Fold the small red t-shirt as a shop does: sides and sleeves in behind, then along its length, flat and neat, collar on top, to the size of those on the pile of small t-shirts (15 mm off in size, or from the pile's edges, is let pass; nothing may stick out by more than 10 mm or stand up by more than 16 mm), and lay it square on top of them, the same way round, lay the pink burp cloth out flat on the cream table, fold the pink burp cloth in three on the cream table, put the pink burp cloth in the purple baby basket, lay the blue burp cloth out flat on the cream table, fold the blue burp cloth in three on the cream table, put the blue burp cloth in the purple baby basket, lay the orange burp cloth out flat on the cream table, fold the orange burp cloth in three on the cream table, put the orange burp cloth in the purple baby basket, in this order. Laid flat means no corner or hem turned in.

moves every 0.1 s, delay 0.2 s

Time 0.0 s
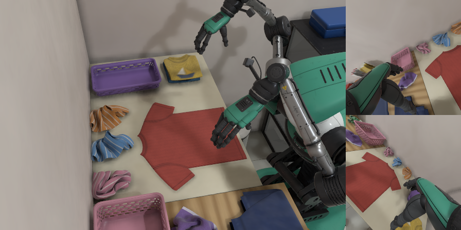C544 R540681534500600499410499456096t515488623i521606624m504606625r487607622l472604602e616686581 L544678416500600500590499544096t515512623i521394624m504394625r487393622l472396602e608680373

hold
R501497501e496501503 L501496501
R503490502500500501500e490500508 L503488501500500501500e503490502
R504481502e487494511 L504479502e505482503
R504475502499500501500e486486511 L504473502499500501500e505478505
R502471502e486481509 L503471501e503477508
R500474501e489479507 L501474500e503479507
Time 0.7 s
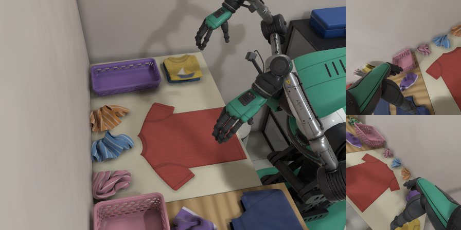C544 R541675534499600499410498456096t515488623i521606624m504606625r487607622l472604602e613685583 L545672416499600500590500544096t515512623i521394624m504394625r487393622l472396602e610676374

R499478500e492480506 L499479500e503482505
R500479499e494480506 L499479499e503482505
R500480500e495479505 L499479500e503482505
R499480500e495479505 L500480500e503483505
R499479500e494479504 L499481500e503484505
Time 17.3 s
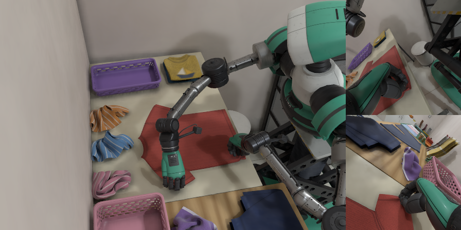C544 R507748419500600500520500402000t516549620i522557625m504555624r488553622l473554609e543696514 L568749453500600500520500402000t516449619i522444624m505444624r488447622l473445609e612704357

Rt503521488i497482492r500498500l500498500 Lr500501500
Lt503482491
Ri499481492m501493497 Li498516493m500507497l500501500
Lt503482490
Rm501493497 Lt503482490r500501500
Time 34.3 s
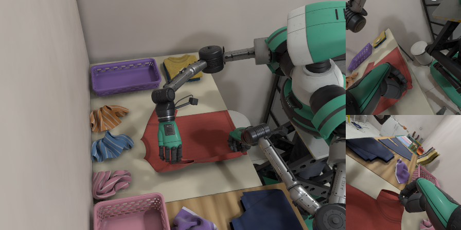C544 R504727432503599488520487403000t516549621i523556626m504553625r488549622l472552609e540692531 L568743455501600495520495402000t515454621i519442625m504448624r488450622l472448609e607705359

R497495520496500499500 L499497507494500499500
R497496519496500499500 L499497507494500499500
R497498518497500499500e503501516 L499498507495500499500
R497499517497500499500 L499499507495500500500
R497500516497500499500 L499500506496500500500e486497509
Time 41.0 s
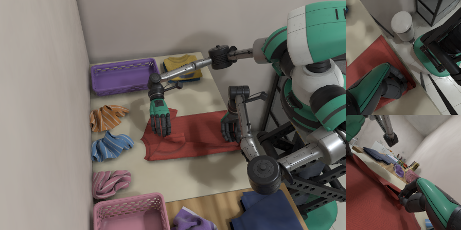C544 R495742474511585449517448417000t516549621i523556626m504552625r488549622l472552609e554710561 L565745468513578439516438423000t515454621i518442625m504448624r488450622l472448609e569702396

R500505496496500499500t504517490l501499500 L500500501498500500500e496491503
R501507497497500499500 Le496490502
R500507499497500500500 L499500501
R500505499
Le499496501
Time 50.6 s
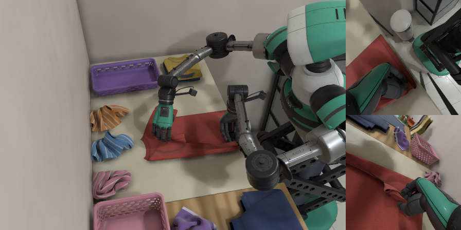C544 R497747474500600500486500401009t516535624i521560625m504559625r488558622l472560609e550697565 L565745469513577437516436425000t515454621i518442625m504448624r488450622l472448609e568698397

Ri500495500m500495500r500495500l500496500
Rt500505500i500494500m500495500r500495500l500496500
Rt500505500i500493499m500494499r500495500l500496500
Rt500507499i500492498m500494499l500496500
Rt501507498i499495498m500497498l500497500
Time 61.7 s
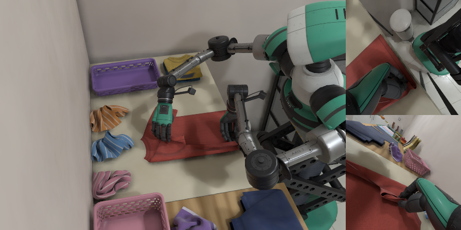C544 R496744469499598478491478403000t515539625i522553626m504551626r488547622l472549609e553702566 L565745469513576437516436425000t515454621i518442625m504448624r488450622l472448609e567698398

R500505500509500499500
R499503500507500500500 L500500501
R500502500504500500500
R500501501502500500500 L500500501
R501500500
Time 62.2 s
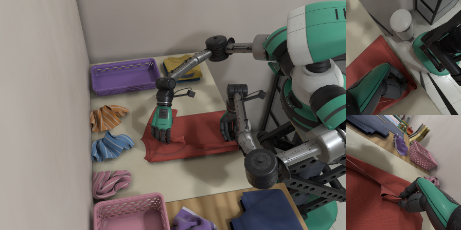C544 R496746469499600492491492401000t515538625i522553626m504551626r488547622l472549609e549699562 L564746470513576437516436425000t515454621i518442625m504448624r488450622l472448609e567698399

L500500500
hold
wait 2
R501500504
R501501507t501513496i498493497m500497498r500502500l500501500
R501501509t500503498i499501499m500504499r500507500l500506500
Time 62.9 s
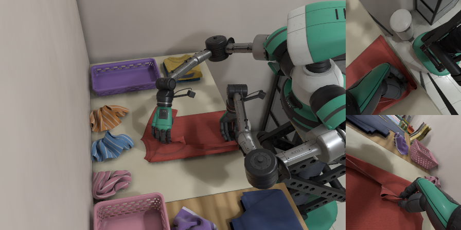C544 R496746469500600493491493401000t515538625i522553626m504551626r488547622l472549609e549699562 L564746470513577437516436425000t515454621i518442625m504448624r488450622l472448609e567698399

R501500509t500503499i499500499m500502499r500506500
R501500510t500496499i499507500m500507500r500507500l500510500
R501500511t501489499i499512499m500513500r500513500l500511500
R502500512t501481499i499519499m500516500r500517500l500515500e504496509
R502499513i500514499m500513500r500512500l500512501
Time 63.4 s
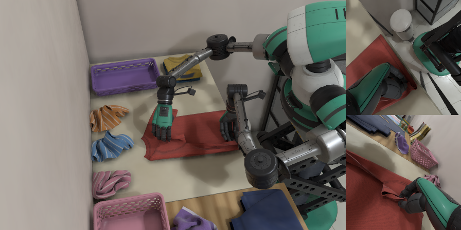C544 R496747474500600493491493401002t514539625i521556626m504554625r488554622l472556609e551699565 L564746470513577437516436425000t515454621i518442625m504448624r488450622l472448609e567698399

R501499514t500492500i500506500m500508500r500509500l501510500
R502500514
R502500515m500501500
R502499515l500501500
R502499513
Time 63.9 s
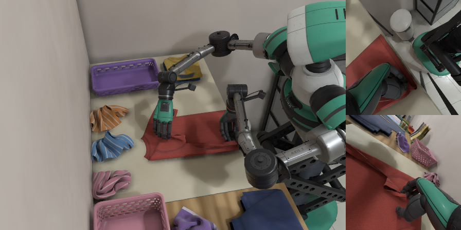C544 R497747481500600493491493401036t515521624i521573625m504572625r487572622l473574609e554698570 L564746470513577437516436425000t515454621i518442625m504448624r488450622l472448609e567698399

R502500512
R501499510
R501498508
R501495507
R501493506
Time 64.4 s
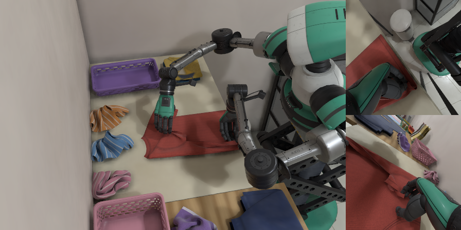C544 R498747487500600493491493401036t515521624i521573626m504572625r487573622l473575609e557697575 L564746470513577437516436425000t515454621i518442625m504448624r488450622l472448609e567698399

R500490505
R500489504
R500488503
R501488503
R501488502
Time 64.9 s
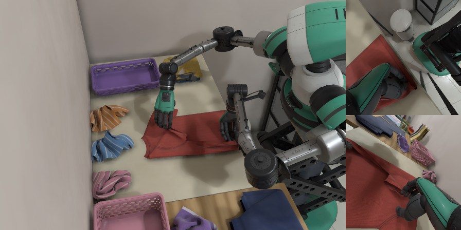C544 R498743491500600493491493401036t515521624i521573626m504572625r487573622l473575609e558696577 L564746470513576437516436425000t515454621i518442625m504448624r488450622l472448609e567698399

R500489501
R500493501
hold
hold
hold
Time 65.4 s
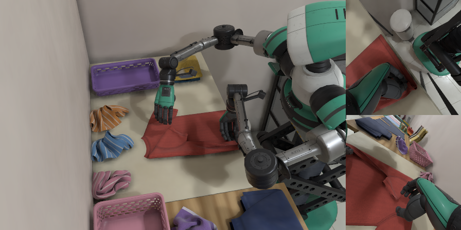C544 R498738492500600493491493401036t515521624i521573626m504572625r487573622l473575609e558694577 L564746470513577437516436425000t515454621i518442625m504448624r488450622l472448609e567698399

L500498500502500500500t504479489i501518493m501505497r500499500l500499500
L501497499505500501500t502491496i502511496m501501499r500496500l500496500
L501496499506500501500t500510502i502498499m500491501r499487501l500490500
L501496499506500501500t499510503i502500500m500494501r500492500l500494500
L500494499507500501500t499518503i501493500m500489501r500492499l499490500
L500493499507500502500t500509502i500497501m500497501r500498499l500496500
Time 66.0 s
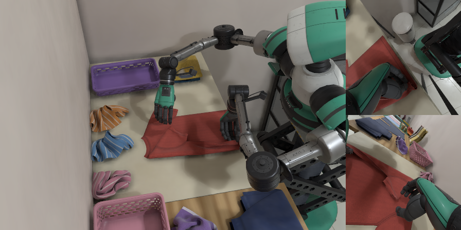C544 R498738492500600493491493401036t515521624i521573626m504572625r487573622l473575609e558694577 L564745470512580441516440422000t516455622i521442625m504445624r488445622l472443609e568698396

L500492500508500502500t500507500i500494500m500495500r500494500l501493500
L500491500508500501500t500501500i500498500m500499500r500497500l501498500
L500490500508500501500t500503500i500497500m500497500r500496500l500496500
L500490500507500501500t500502500m500498500l500498500
L501490500507500501500i500498500m500498500l500498500
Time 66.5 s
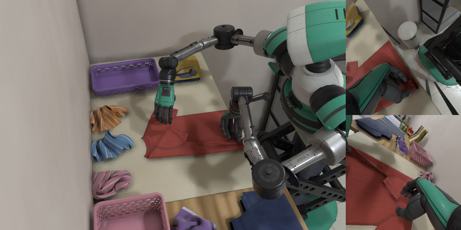C544 R498738492500600493491493401036t515521624i521573626m504572625r487573622l473575609e558694577 L564742470509588453518452414020t515471624i521436625m504436625r487435621l472433609e571699390

L501490500507500501500t500501500r500499500
L501491501506500501500m500499500l500499500
L500492500505500501500
L500495500
hold
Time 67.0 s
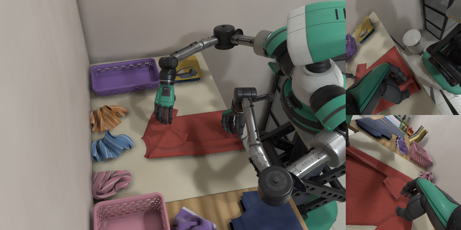C544 R498738492500600493491493401036t515521624i521573626m504572625r487573622l473575609e558694577 L564737471507593464519464409024t515473624i521433625m504434625r487433621l472431609e574699384

hold
R501500500497498500500
R501500500495496500500
R501501501494495500500
R502501501493494500500
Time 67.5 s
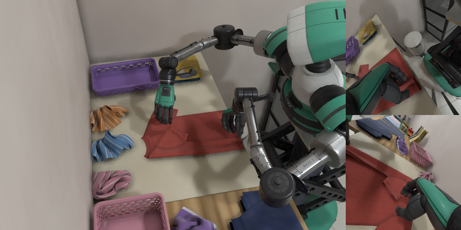C544 R498738491500600492492492401036t515521624i521573626m504572625r487573622l473575609e558695578 L564735471507594467519466408025t515473624i521433625m504433625r487433621l472431609e575699383

R502502500493494500500e502502501
R502502500493494500500
R502502499492494500500
R502504499492493500500
R501504498491493500500
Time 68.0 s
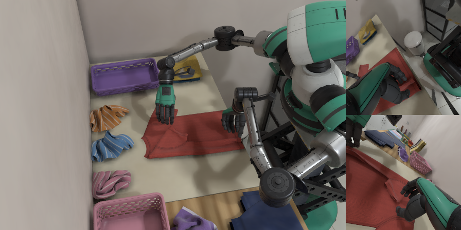C544 R499738491501598480502480402036t515521624i521573626m504572625r487573622l473575609e559696578 L564735471507594467519466408025t515473624i521433625m504433625r487433621l472431609e575699383

R501505498491493499500
R502506497492494499500
R501506496494495500500
R501506495
R501507495
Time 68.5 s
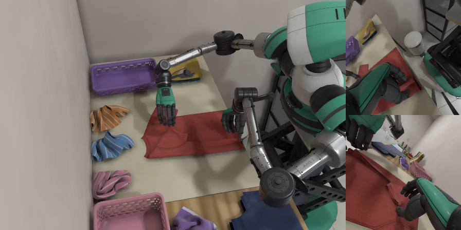C544 R500741490506594465513465407036t515521624i521573626m504572625r487573622l473575609e559701576 L564736471507594467519466408025t515473624i521433625m504433625r487433621l472431609e575699383

R502506494
R502503493
R502501493
R502500493
R501500493
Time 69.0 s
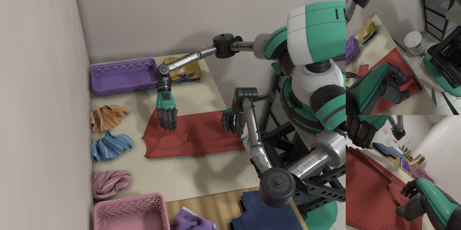C544 R501744487507593463516463409036t515521624i521573626m504572625r487573622l473575609e559704574 L564735471507594466519466408025t515473624i521433625m504433625r487433621l472431609e575699383

R501500494
R501500494
R502500494
R501499496
hold
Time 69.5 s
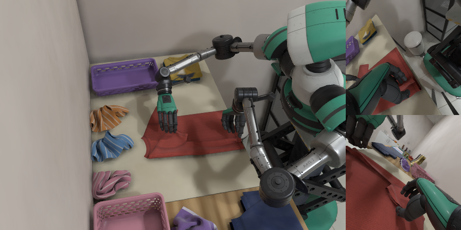C544 R501744483507593463516463409036t515521624i521573626m504572625r487573622l473575609e558704573 L564736471507594466519466408025t515473624i521433625m504433625r487433621l472431609e575699383

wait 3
Rt500502500i500497500m500497500r500497500l500497500
R500501501i500498500m500499500r500494500l500494500
R500501503t500506499i500496499m500498499l500494500
R500501504t500503500i500495500m500496500l500497500
R500501504t500505500r500495500l500495500
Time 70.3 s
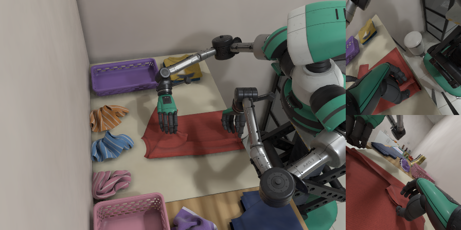C544 R502744482507593463516463409033t515523624i521571626m504571625r487570622l473572609e558705572 L564735471507594467519466408025t515473624i521433625m504433625r487433621l472431609e575699383

R500501503t500502501i500496501m500496501r500495500l500495500
R500501503t499505501i500495500m500495500r500495500l500495500
R499501503t499508501i500494500m500495500r500495500l500495500
R499501504t500505500i500493500m500494500r500495500l500495500
R500501504t500506500i500494500m500495500r500495500l500495500
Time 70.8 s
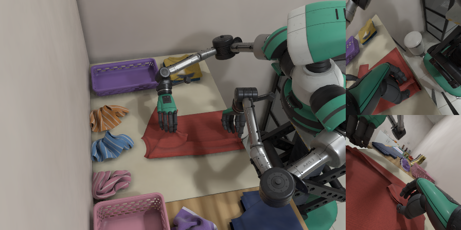C544 R501745484507593463516463409021t515528624i521564626m504565626r487562622l472564609e558705573 L564736471507594467519466408025t515473624i521433625m504433625r487433621l472431609e575699383

R500501503t500506500i500493500m500495500r500495500l500495500
R500500502i500493500m500494500r500495500l500495500
Rt500506500i500493500m500495500r500494500l500495500
Rt500507500i500492498m500494500r500494500l500495500
Rt500508499m500494499r500494500l501495500
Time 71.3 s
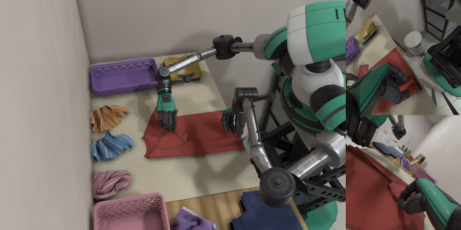C544 R501746486507593463516463409003t515538625i521554626m504557626r487554622l472556609e559705573 L564735471507594466519466408025t515473624i521433625m504433625r487433621l472431609e575699383

Rt501508499m500494500l501496500
Rt501506498i500498499m500498499
Rt501511497i500495498m500496498
R500499499t502516495i499493497m500495497
R500493497t502518494i499493497m500494497
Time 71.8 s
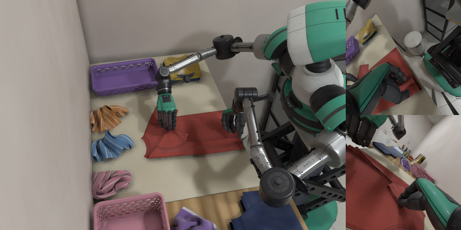C544 R501746486507593463516463409000t514540626i521549625m504551627r487547622l473550609e559705573 L564736471507594467519466408025t515473624i521433625m504433625r487433621l472431609e575699383

R500487495501499500500e496492499
R500484494502499500500t503518494
R500483493502499500500
R501483491502499501500
R500482489502499501500
